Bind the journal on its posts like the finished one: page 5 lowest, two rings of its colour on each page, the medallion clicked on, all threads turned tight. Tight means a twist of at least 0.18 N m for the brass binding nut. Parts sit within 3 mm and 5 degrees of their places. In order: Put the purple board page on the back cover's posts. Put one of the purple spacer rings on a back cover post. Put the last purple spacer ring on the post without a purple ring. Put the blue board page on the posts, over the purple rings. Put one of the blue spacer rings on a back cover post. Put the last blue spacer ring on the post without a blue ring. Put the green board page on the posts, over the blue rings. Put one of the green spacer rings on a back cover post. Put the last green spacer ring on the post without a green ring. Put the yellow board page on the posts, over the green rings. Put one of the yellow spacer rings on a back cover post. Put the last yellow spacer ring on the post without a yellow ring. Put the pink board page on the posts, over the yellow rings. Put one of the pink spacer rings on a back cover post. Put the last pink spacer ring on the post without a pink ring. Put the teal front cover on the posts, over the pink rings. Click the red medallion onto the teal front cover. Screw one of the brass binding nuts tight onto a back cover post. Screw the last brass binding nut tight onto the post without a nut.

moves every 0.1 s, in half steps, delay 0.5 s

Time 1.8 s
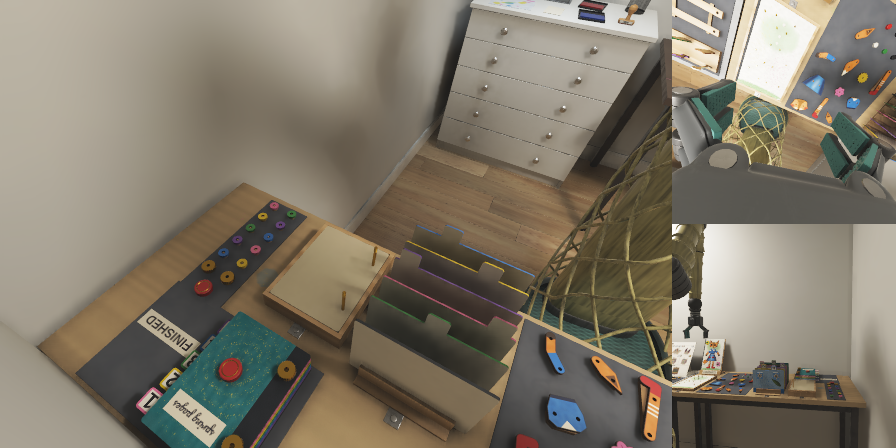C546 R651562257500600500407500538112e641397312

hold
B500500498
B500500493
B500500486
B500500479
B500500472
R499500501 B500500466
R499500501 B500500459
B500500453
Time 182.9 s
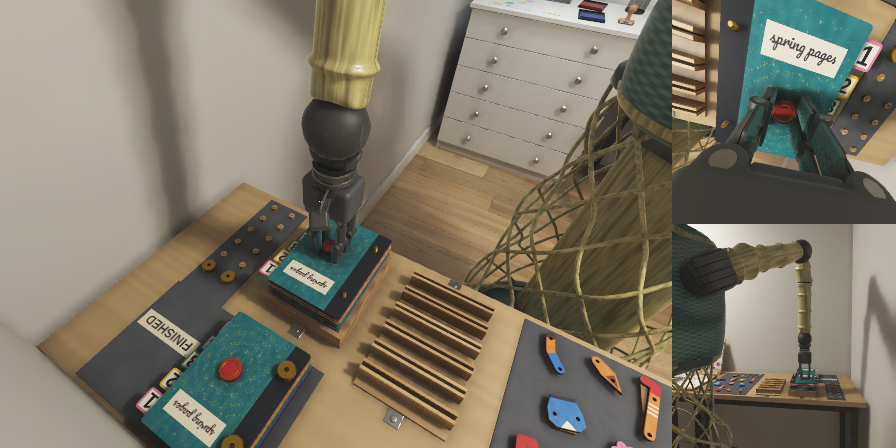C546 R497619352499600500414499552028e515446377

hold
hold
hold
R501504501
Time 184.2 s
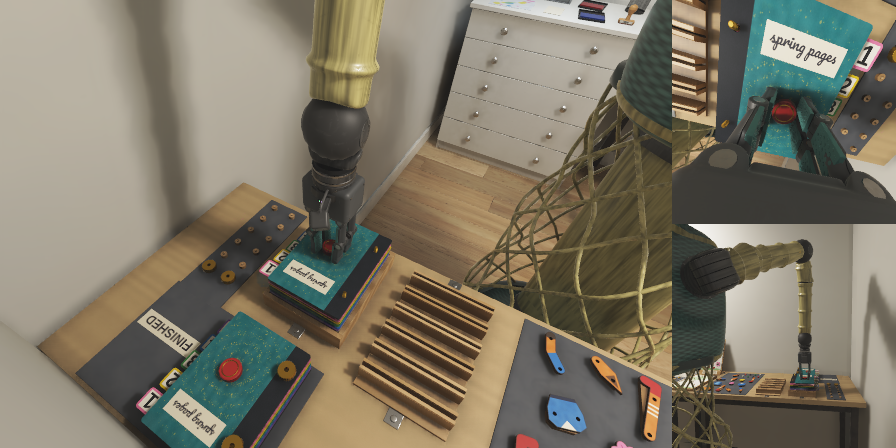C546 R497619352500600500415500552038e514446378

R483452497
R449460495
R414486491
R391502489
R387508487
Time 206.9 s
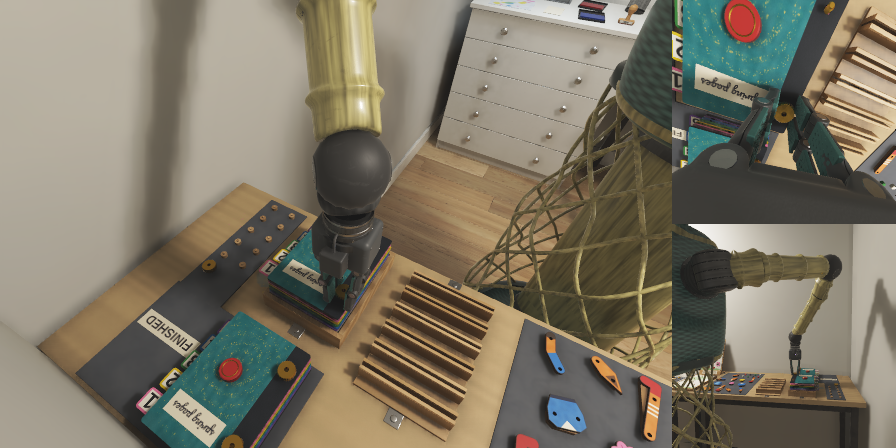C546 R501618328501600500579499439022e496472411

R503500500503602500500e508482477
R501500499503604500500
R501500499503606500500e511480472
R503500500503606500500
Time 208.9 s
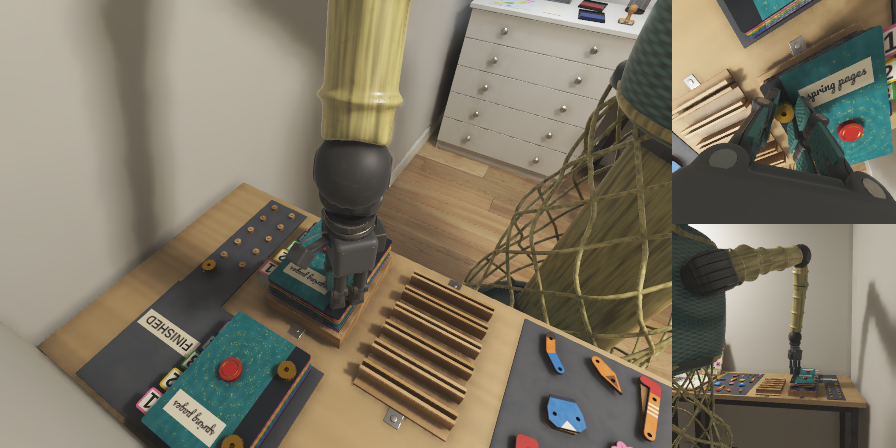C546 R502618328501600500495500600022e517449371

R500502500501610501500
R500502500501612501500e528500466
R500502500503598500500
R500502500500556500500
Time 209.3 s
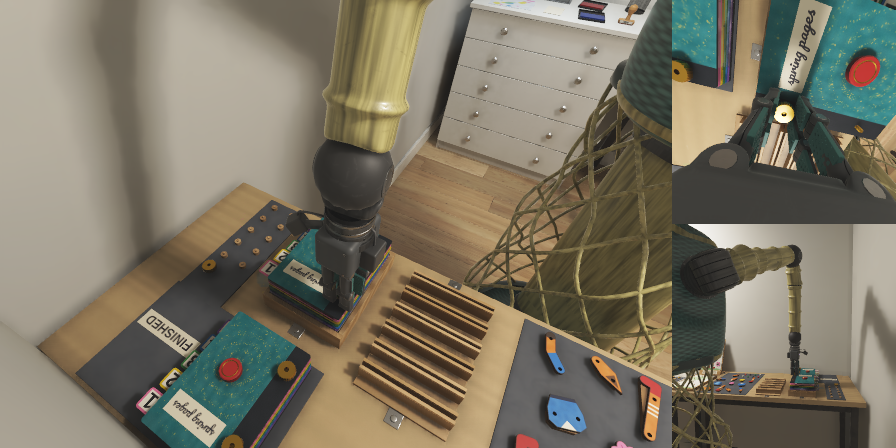C546 R502618328501600500571500570022e524447361

R500502500500518500500
hold
hold
R500502500500498500510
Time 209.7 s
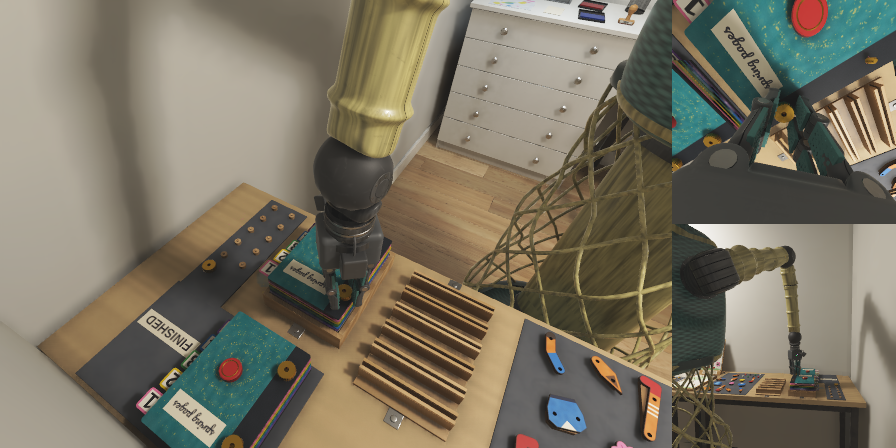C546 R502618328501600500600499499022e529447354

R500502500500498500509
hold
hold
R501498501500486500500
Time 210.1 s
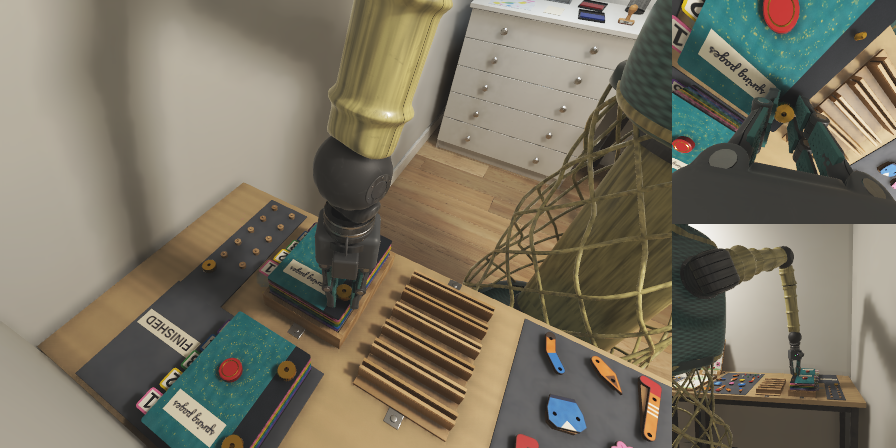C546 R502618328501600500600499490022e530447353

R501498501500444500500
R500500500500406500500
R501500499500390500500
R500500500500388500500
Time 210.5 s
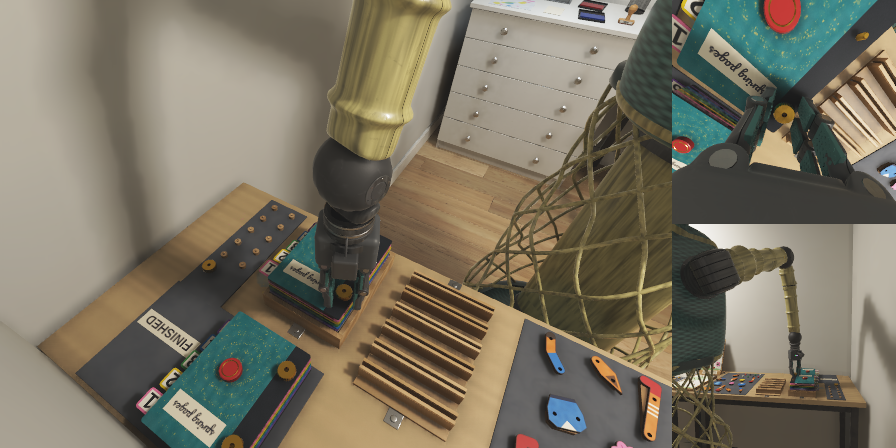C546 R502619328501600500600499491031e530447353

R500498500500388500500e468504541
R501498499500390500500
R500500500501390499500
R500500500500390497500
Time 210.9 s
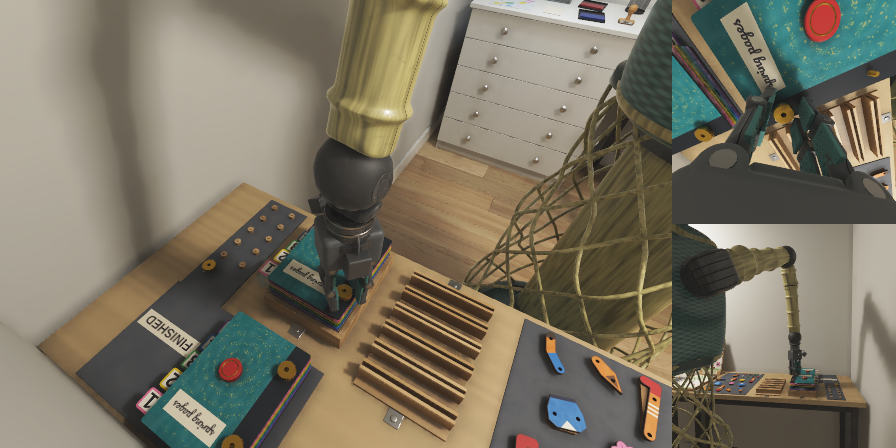C546 R502619328500600500588499548031e527447357

R500500500499390499500e458514560
R500500500499388499500
R501500501500388500500
R500500500500390500500e465522556
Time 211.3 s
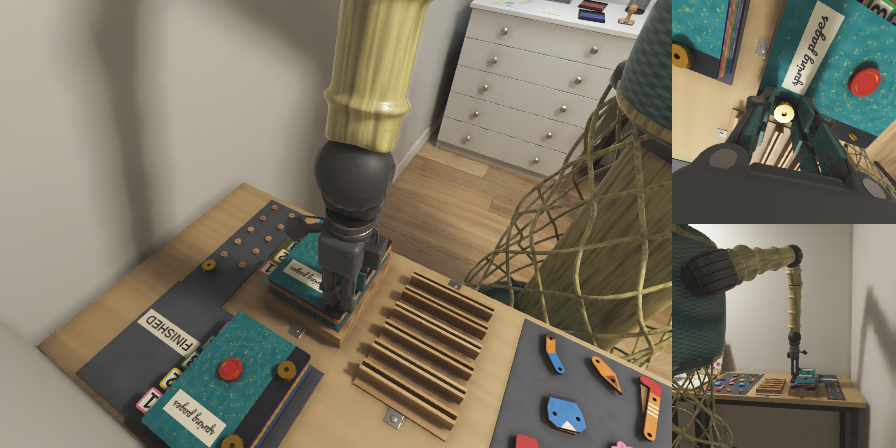C546 R502618328500600501524499597031e520448366

R501500499499390499500
R500500500499390499500
R500500500499388499500e470530557
R503500500499388499500
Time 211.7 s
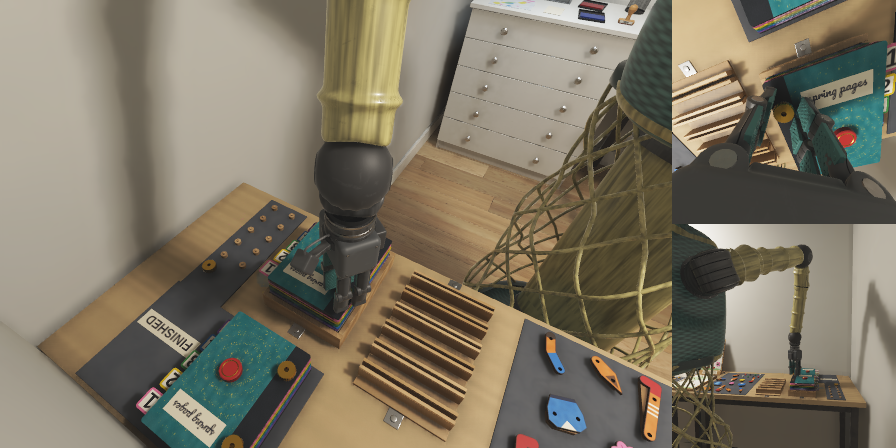C546 R502618328500600501444499583031e512452378

R501498499499392499500e475528551
R501500499499394499500
R500500500499394501500e482526538
R500500500499394501500
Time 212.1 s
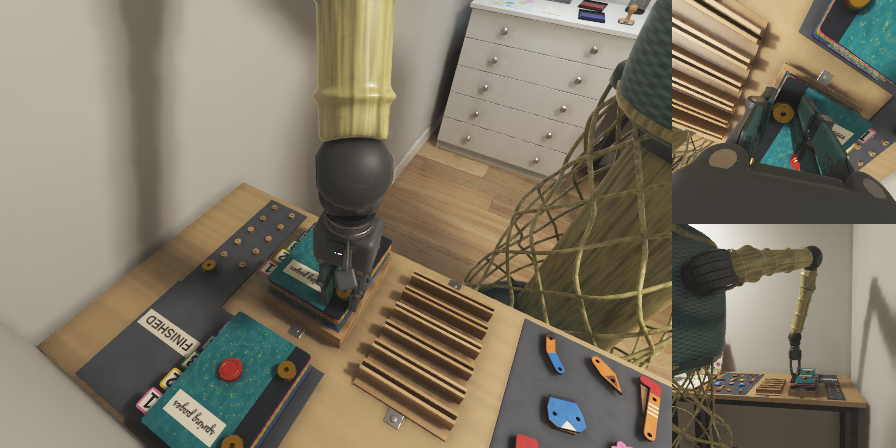C546 R502618328500600500401500514031e505458391

R500500500499396499500e482534544
R500500500499398499500e484534543
R499500501499398499500e489526528
R500498500500398500500e492518523
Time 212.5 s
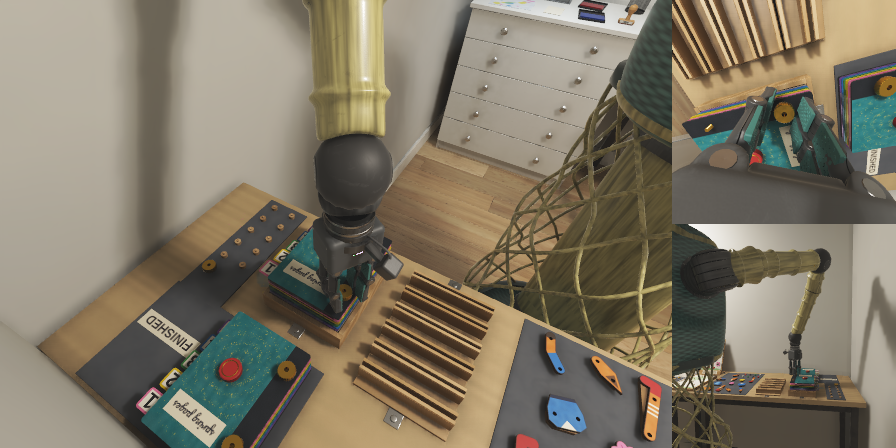C546 R502618328500600500421500438031e500464400

R501498499500398500500
R500500500499398499500
R500500500499398499500e495514517
R500500500497398500500
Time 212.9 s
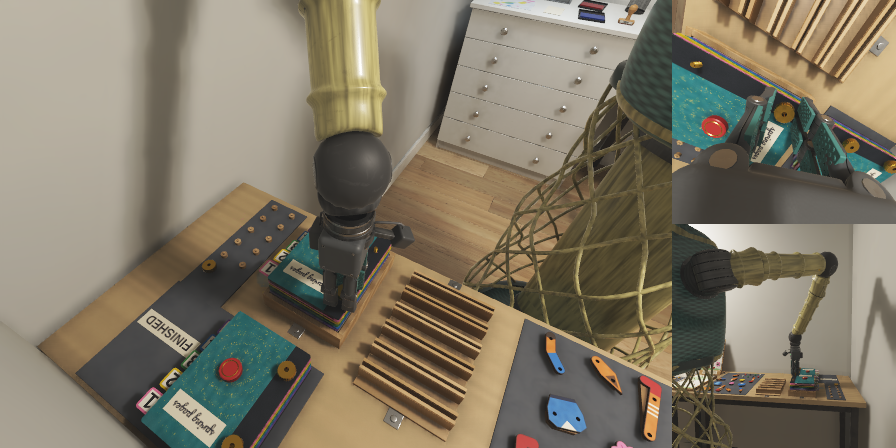C546 R501618329501600500487500401031e497470408

R500500500497400500500e496514513
R501498499500400500500
R501498499500406500500e495522517
R501498499500440500500e493524524
